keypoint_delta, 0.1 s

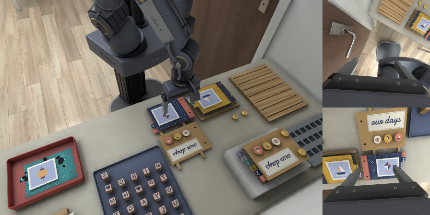R 66 591 445, 0 100 0, -91 0 -42, 98. L 301 312 882, 0 100 0, -70 0 -71, 110. Base. Camera 668, 0 81 59, 100 -1 0

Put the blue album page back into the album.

R462514485499500500499499499 L500500500500500500500500500 B500500500
